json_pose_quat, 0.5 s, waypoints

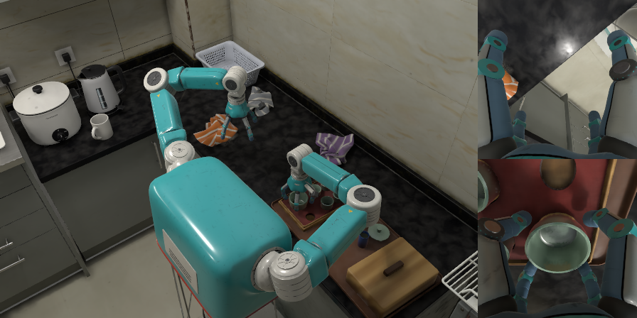R 394 60 48, 0 0 -100, -64 77 0, 78, tips 0 -45 123, 45 0 123, 0 46 123, -45 0 123. L 339 331 242, 0 1 -100, 0 -100 -1, 126, tips 0 73 123, 73 0 123, 0 -73 123, -73 0 123. Base. Camera -329 -707 1259, 39 61 -69, 81 -59 -7
{"right": {"position": [0.394, 0.060, 0.048], "rotation": [0.000, -0.338, 0.941, 0.002], "gripper": 0.078, "thumb": [0.000, -0.045, 0.123], "index": [0.045, 0.000, 0.123], "middle": [0.000, 0.046, 0.123], "ring": [-0.045, 0.000, 0.123]}, "left": {"position": [0.339, 0.331, 0.242], "rotation": [0.003, -1.000, 0.000, 0.000], "gripper": 0.126, "thumb": [0.000, 0.073, 0.123], "index": [0.073, 0.000, 0.123], "middle": [0.000, -0.073, 0.123], "ring": [-0.073, 0.000, 0.123]}, "base": [0.000, 0.000, 0.000]}

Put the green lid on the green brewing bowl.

{"right": {"position": [0.394, 0.060, 0.066], "gripper": 0.081, "thumb": [0.000, -0.047, 0.123], "index": [0.047, 0.000, 0.123], "middle": [0.000, 0.048, 0.123], "ring": [-0.047, 0.000, 0.123]}}
